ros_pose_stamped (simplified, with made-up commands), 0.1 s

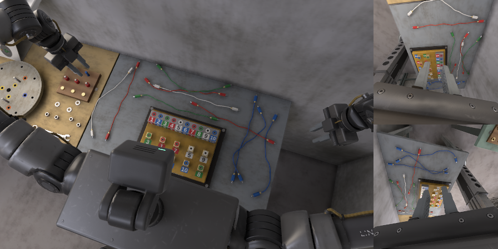R 413 -381 406, -13 28 -95, -91 -42 0, 26. L 405 431 403, -4 -27 -96, 95 -30 4, 26. Base. Camera 83 -101 1238, 27 13 -95, 32 -95 -4
right_pose: {position: {x: 0.4128, y: -0.3813, z: 0.4063}, orientation: {x: -0.833, y: 0.531, z: 0.133, w: 0.084}}
right_gripper: {position: 0.0256}
left_pose: {position: {x: 0.4052, y: 0.4305, z: 0.4029}, orientation: {x: 0.800, y: 0.583, z: -0.098, w: 0.099}}
left_gripper: {position: 0.0261}
base: {forward: 0.0000, left: 0.0000, turn_left: 0.000}

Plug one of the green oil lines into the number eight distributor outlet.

right_pose: {position: {x: 0.4131, y: -0.3809, z: 0.4066}, orientation: {x: -0.833, y: 0.531, z: 0.132, w: 0.084}}
left_pose: {position: {x: 0.3968, y: 0.4615, z: 0.3958}, orientation: {x: 0.779, y: 0.613, z: -0.078, w: 0.110}}
